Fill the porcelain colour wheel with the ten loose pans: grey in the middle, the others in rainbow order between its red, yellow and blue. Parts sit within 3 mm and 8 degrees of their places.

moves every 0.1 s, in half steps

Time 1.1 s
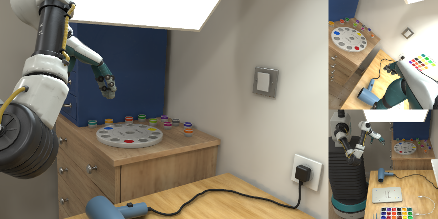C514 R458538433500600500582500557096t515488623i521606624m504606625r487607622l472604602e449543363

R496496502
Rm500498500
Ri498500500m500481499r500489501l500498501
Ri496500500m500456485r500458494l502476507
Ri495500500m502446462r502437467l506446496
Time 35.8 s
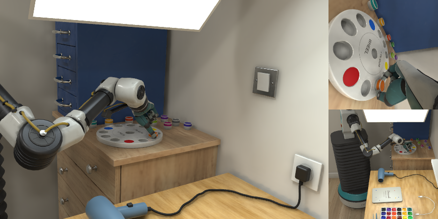C514 R497586515552584514477497597016t515526624i515567625m506545563r490543556l478541551e431568427

Rt501507498i501492498
Rt500501500i500499500
Rt500498500i500502500
Ri500502500
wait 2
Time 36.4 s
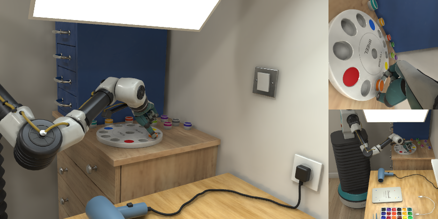C514 R497586515552584514477497597019t515524624i515570625m506545563r490543556l478541551e431568427

Rt500497500i500503500
hold
R497488501i500503500m500499503r500498502l500499501
R496476502500502500500m500500506r500499504l500499503
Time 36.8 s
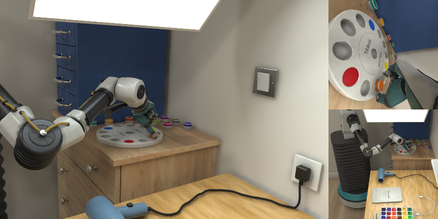C514 R497585515553584514477497597023t515521624i515573625m506545565r490542557l478541552e431568427

R497468512498508503500t500499500m500500506r500498507l501497504
R498470531497516510500m500500506l501499505
R499476553497522517500m500499505r500500504
R501480570497526521500m500499504r500500502l500500502
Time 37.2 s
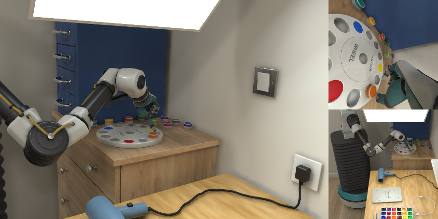C514 R497581521547588508488497599024t515520624i515573625m506544572r490541563l479539557e432572439

R502486580497528524500m500500502r500500502l500500502
R501490582498530522500m500500501
R499492581498530522500r500500502l500500502
R498494578500530521500r500499501
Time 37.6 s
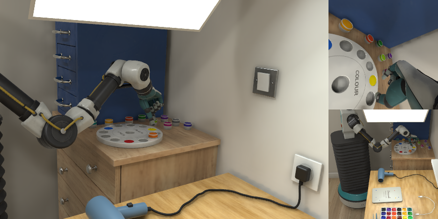C514 R497580537533594499508499600024t515520624i515574625m506544574r490541566l478539559e429574468

R500494579501530522500
R500496579503530523500
R500494579504530521500
R500496579507530520500
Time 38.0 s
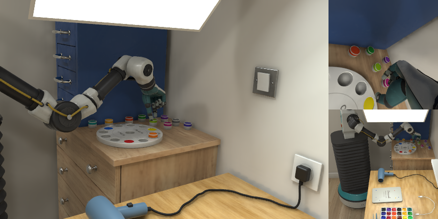C514 R497580552517598495528500596023t515520624i515574625m506544574r490540566l478539560e427567487

R500498574507530520500
R502502568509530519500
R502506557509528517500
R501512542508522514500
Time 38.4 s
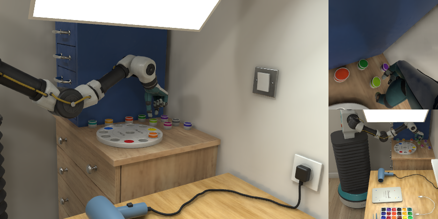C514 R497581565503600498546500589023t515520624i515574625m506544574r490540566l478539560e426558498

R499510525505514508500
R497504512502506504500
hold
hold
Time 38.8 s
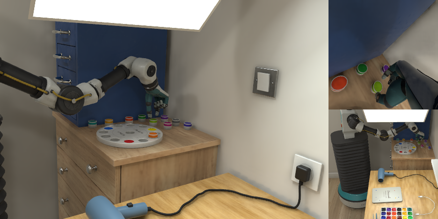C514 R497583568500600500550500587023t515520624i515574625m506544574r490540566l478539560e425556501

hold
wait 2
R498510499
R498520499
R497526498t500504500i500495499
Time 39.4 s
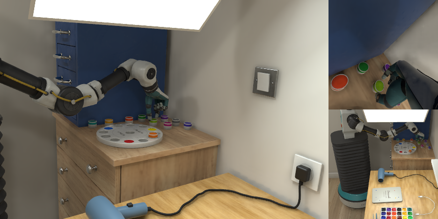C514 R497586568500600500550500587023t515520624i515573625m506544574r490540566l478539560e425557500

R498518499t500502500i500498500
R496512500t500504500i500496500
Rt500499500i500501500
hold
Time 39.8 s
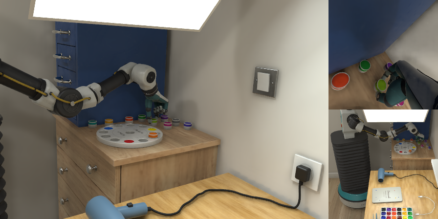C514 R497588568500600500550500587019t515523624i516571625m506544574r490540566l478539560e425558500

Rt500503500i500496500
Ri499497500
R498496499i499497500
Rt500501500i500498500
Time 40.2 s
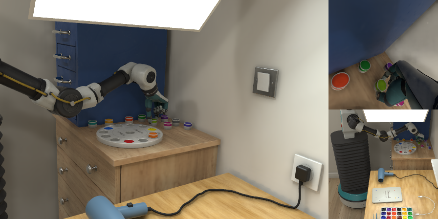C514 R497588568500600500550500587017t515525624i515569625m506544574r490540566l478539560e425558500

Rt500506499i501493499m500500499r500500499l501500499
Rt501511498i502487497m500500497r500500497l501500497
R497492498t501513497i502487496
R495472497501502498500t501515496i502486496m500500497r500500497l501500497
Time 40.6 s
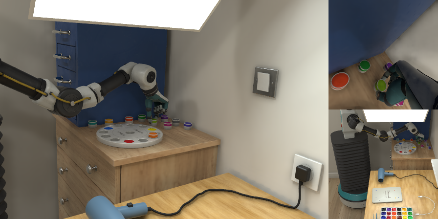C514 R497588567500600500550500587015t515525624i516567625m506544571r490540563l479539557e425558500

R492452493501506498500m500500497r500500497l501500497
R487444479500514500500m500500497r500500497
R480452463500524500500t501514497m500500497r500500497l500500498
R471470443500532500500
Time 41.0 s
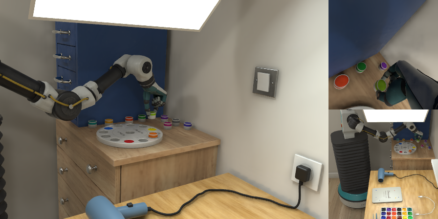C514 R495579562501600500560499580015t515526624i516567625m507544567r491540559l479539554e424560499

R466484436500536500500m500500497r500501497l500501498
R465498433499538502500
R468508440499538502500m500500497
R475518453499530502500m500501498r499501499l500501499
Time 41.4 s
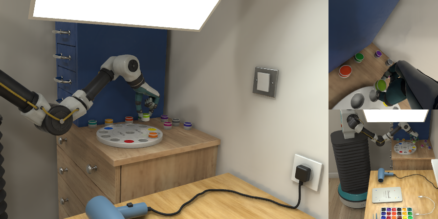C514 R489579550500600501578499563015t515526624i516567625m507544564r491541557l479540552e418571492

R482524468500522500500
R490516482498512499500
Rr500502499l500501499
hold
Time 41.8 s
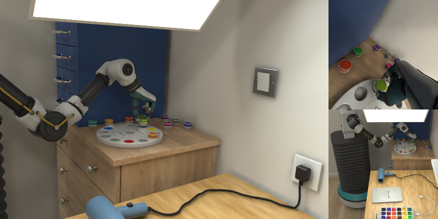C514 R488583547501600500582500557015t515526624i516567625m507545563r490543556l478542551e415575490

hold
R497498501
R497504501
R497508501
R498510499
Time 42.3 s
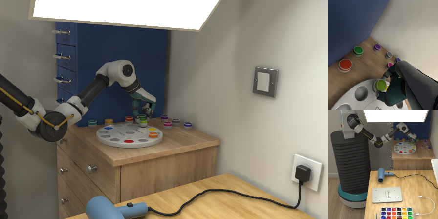C514 R488584547500600500582500557015t515526624i516567625m507545563r490543556l478542551e415575490

R498508499
R497510498
R496508500
R496504500
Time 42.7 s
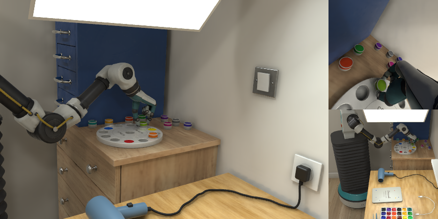C514 R488586547500600500582500557015t515526624i516567625m507545563r490543556l478542551e414576489

R497500501
hold
hold
Rt500512497i501489497
Rt500504499i500496499
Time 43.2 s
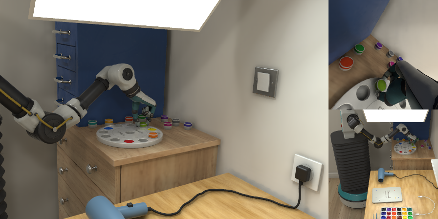C514 R488587547500600500582500557015t515526624i515567625m507545563r490543556l478542551e414576489

Rt500499500i500501500
Rt500498500i500502500
Rt500498500
hold
Rt500496500i500503500
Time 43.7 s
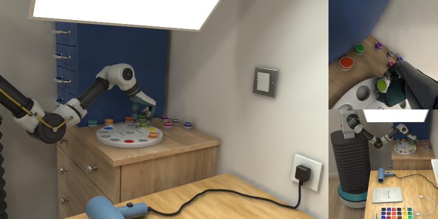C514 R488587547500600500582500557019t515524624i515570625m507545563r490543556l478542551e414576489

R498494499i501504500
R498492499t501496500i501503500
R500482500502500501500i501500500m500500501
R502470504503502502500t500499500i499500500m500499505r500499502l500499501
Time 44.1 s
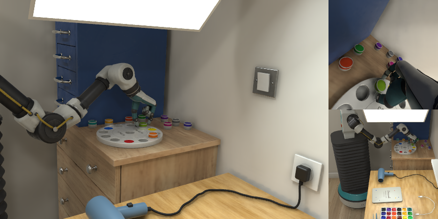C514 R488586547500600500582500557024t515520624i516573625m507545563r490543556l478542551e414576489

R516464512509510505500m500500506r500498506l500498505
R533470519514518508500t499501500i499501500m500500506r500499505l500499504
R552478530521526512500m500500506r500499503l501499506
R563484539523528511500r500498503
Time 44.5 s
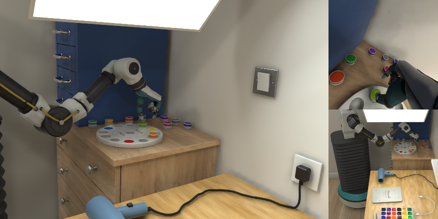C514 R494581551495599509587500548024t515520624i515573625m507544571r490541561l478540556e420570491

R568490542526528511500m500499503r500498503l501499504
R568494542527528509500r500500502l500500502
R568498542527530509500r500500502l500500501
R566500541526530506500
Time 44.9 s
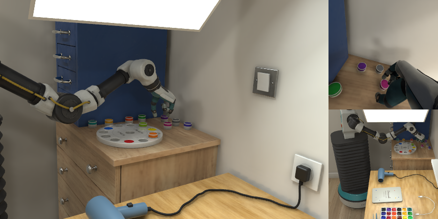C514 R507580560491596527595501531023t515520624i515574625m507543574r490540564l479539559e426560495

R563504539527530505500r500500502
R556506535528528503500r500501501
R542510527524524503500
R528512519516518500500
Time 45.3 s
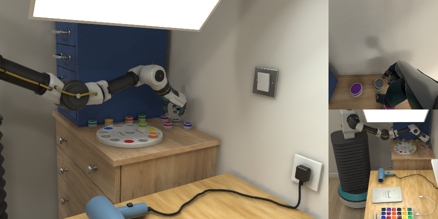C514 R519582568493589544599501513023t515520624i515574625m507543574r490540566l479539559e430551499

R513508510510512499500
hold
hold
hold
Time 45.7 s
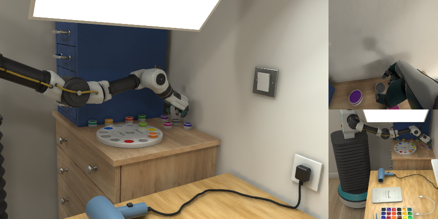C514 R521583570496587549600500508023t515520624i515574625m507543574r490540566l479539559e430549500

hold
hold
R496508502
R495520504
R495524504t501505500i501496500r500500499
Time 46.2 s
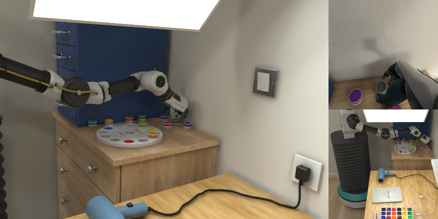C514 R521586570496587548600500508023t515520624i515574625m507543574r490540566l479539559e430549501

R496520500t500502500i500498500r499500500
Rt500505500i500496500
R495502497t500499500i500501500
Ri500501500
Rt500504500i500496500
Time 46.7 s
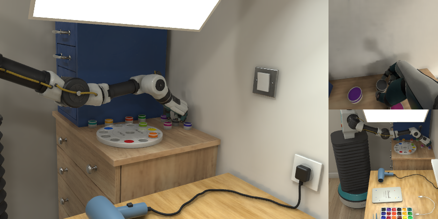C514 R521588570496587549600500508019t515523624i515571625m507543574r490540566l479539559e430550500

Rt500504500i500496500r501500500
Rt500504500i500496500
hold
Rt501508498i501493498m500500498r500500498l500500499
Rt501513497i502487497m500500497r500500497l501500497
R497484498t501514496m500500497
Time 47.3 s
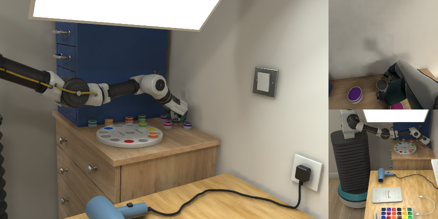C514 R521589570496587548600500508015t515526624i516568625m507543572r490540564l479539558e430550501

R493460496i501486497m500500497r500500497l501501497
R485446486498496499500m500500497r500500497
R469446470500494500500m500500497l500500498
R452462451500490500500t501513497i502486496m500500497r500500497l500500498
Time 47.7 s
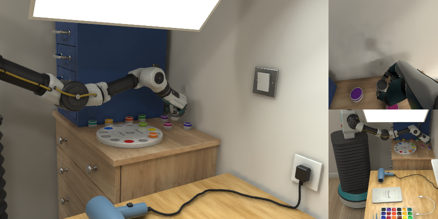C514 R518581568495588548599500510014t515527624i515568625m507543568r491540561l479540555e429554498

R439474438500490500500
R429482431500488500500m500500497r499501497l500501498
R423490425500488500500
R422494424499486502500
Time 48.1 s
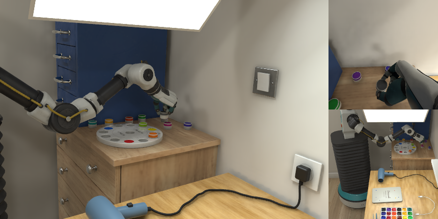C514 R506577555493587548599499517014t515526624i515568625m507543565r490541558l479541553e425570485

R421498421499486502500m500501498r500501499l500501498
R421498421499486502500
R421500421499486502500
R423502422501486503500m500501499r500501499
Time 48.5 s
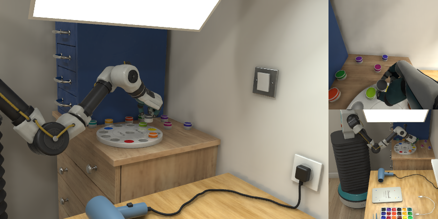C514 R491578539489588547597499525015t515526624i515567625m507544563r490542557l478542551e422580465

R429508428502486501500
R437516437500488500500
R450522455499490502500
R466522471499492502500
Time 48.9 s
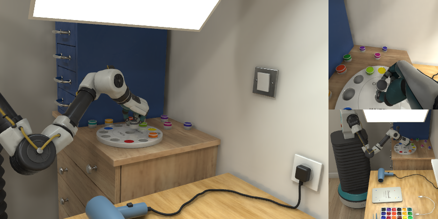C514 R479581527485588546595499532015t515526624i515567625m507545562r490542556l478542551e421582442

R482514487
R491504495
hold
hold
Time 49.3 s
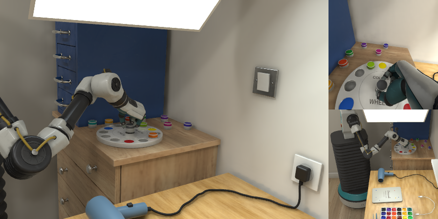C514 R477583525484588545594500534015t515526624i515567625m507545562r490542556l478542551e420581437

R497498501
R497502501
R496506502502500501500
R497508501
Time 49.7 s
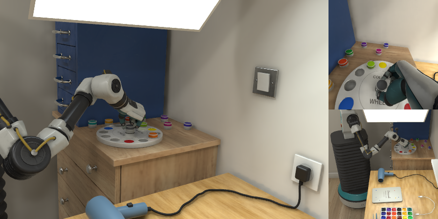C514 R477584525483587546594500534015t515526624i515567625m507545562r490542556l478542551e420581437

R497508501
R497508501
R497508501
R497504501
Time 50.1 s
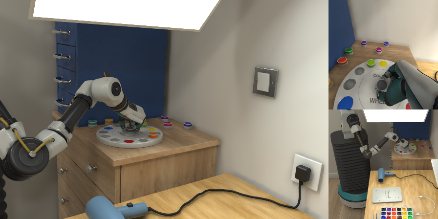C514 R477586525483587546594500534015t515526624i515567625m507545562r490542556l478542551e419582437

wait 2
Rt500510498i501491498r500501500
Rt500503500i500497500r500501500
Rt500499500i500501500r500499500
Rt500498500i500502500r500499500
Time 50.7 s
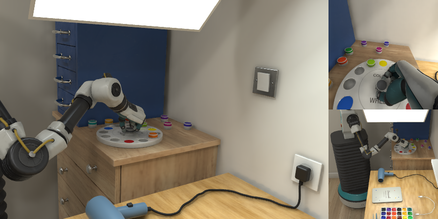C514 R477586525483587546594500534017t515525625i515569626m507545562r490543556l478542551e418582437

hold
hold
Rt500497500i500503500
Rm500499502r500500502l500499501
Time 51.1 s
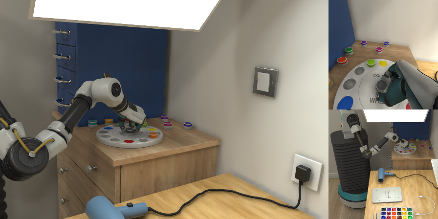C514 R477586525483587546594500534020t515523624i515571625m507545562r490542556l478542551e418582437

R497492501t500497500m500499507r500500504l500498504
R498480503i500501500m500499508r500499503l501498506
R497470512498496499500m500499507r500499506
R496466539497488498500i500501500m499500505l500500502
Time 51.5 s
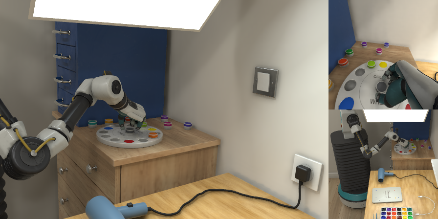C514 R477584526483587546594500535023t515520624i515573625m507543571r490541561l479539556e419582439

R493472568495480497500r500499504l500500502
R490480596493474496500m500500502
R487486613493472496500r500500502l500500502
R486492622493470496500m500500501
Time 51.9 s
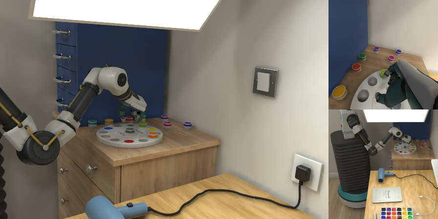C514 R475580542478589539587500549024t515520624i515574625m506543574r490540565l478539558e417583465

R486496619491470495500
R486502610492470493500l501500501
R486504599494472494500
R490510576496478495500
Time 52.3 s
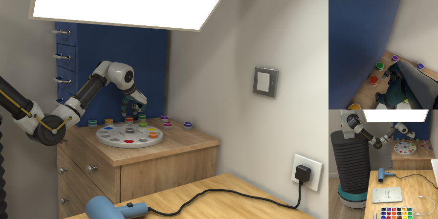C514 R473581564474592529575501566024t515520624i515574625m506543574r490540566l479539559e414576488

R493510552498486496500
R495506525
R496500507501498498500
hold
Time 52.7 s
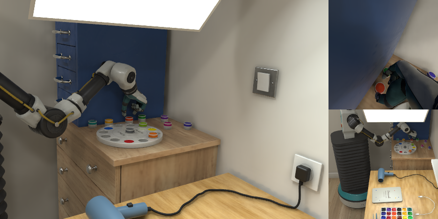C514 R472583570473593526571500571024t515520624i515574625m506543574r490540566l479540560e413573494

hold
R497498501
R497508501
R497520498t500501500i500499500
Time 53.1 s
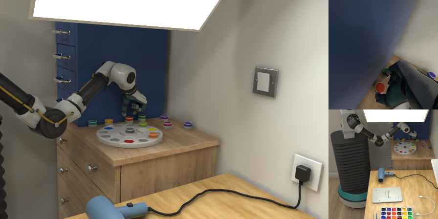C514 R472584570473593527571500571024t515520624i515574625m506543574r490540566l479540560e413574493

R497524498t501506499i501494499m500500499r500500499l500500499
R497520498t500501500i500499500m500501500r499500500l500499500
R498510499t501505499i501495499m500500499r500500499
Rt500499500i500501500m500500501r500500501
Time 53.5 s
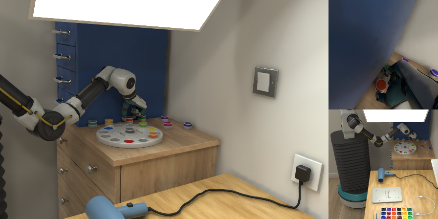C514 R472588570473593527571500571020t515523624i515572625m506544574r490540566l479539559e412575492

Rt500504499i500495499m500500499r500500499l500500499
Rt500502501i499497501m500500501r500500501l500501500
hold
Rt500501500i500499500m500500501
Rt500507498i501494498m500500498r500500498l500500498
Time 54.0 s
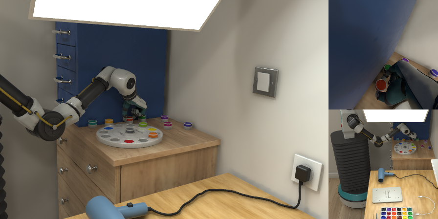C514 R472588570473593527571500571016t515525625i515569626m506543574r490540566l479539559e412575492

Rt501512496i502488496m500500497r500500497
Rt501512497m500500497r500500497l501500497
R497492501t501513497i502487497m500500497r500500497
R497472498498502499500m500500497r500500497l501501498
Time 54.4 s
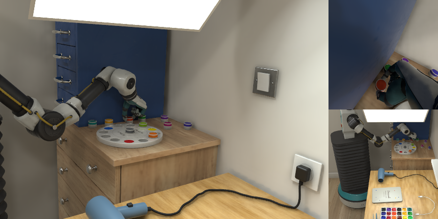C514 R472588570473593527571500571014t515526624i516568625m506543570r490540562l479540556e412575492

R499452490498504499500m500500497r500500497l500500498
R506444466501516498500i501487497m500500497r500500497l500500498
R512454440500526500500
R519468412500534500500m500500497r500501497l500501498
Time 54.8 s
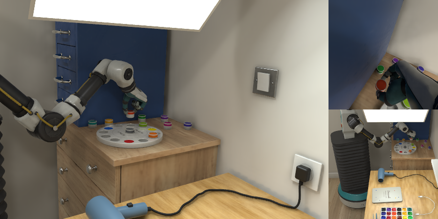C514 R474579562477593530579500561014t515526624i515568625m506543566r491540559l479540554e413576490

R524478396500538500500
R526490385500540500500
R526494385500540500500m500501498r499501499l500501498
R526496385499540502500
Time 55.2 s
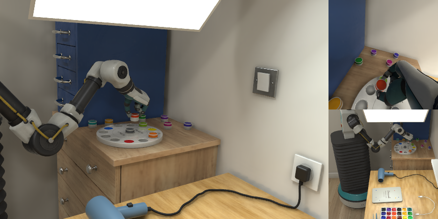C514 R480577544485593535591499541014t515526624i515568625m506544564r490541557l479541552e417581474

R526496385499540502500
R525498387500540500500m500501499r500501499
R525502390498540499500
R524506396498540499500
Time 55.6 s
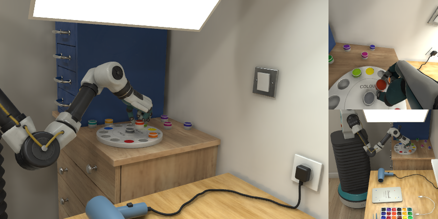C514 R486578519496593537599500512015t515526624i515568625m506545562r490542556l478542551e421582450

R520512407500538500500
R515518427500532500500
R509522449500524500500
R504514474
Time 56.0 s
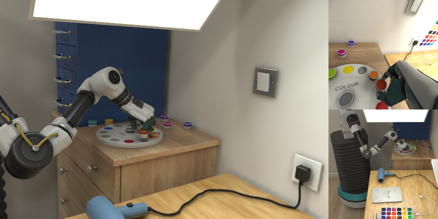C514 R490582506503593538600500492015t515526624i515568625m506545562r490542556l478542551e423578432

hold
hold
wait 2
R497498501
R497502501
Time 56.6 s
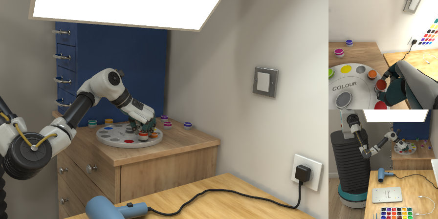C514 R490583505503593538600500491015t515526624i515568625m506545562r490542556l478542551e423577431

R497506501
R498510499
R498510499500502500500
R498510499
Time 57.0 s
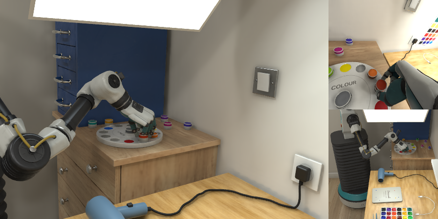C514 R490585505503593538600500491015t515526624i515568625m506545562r490542556l478542551e422578430

R497508501
R497504501
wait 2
Rt501509498i501491498
Rt500503500i500497500
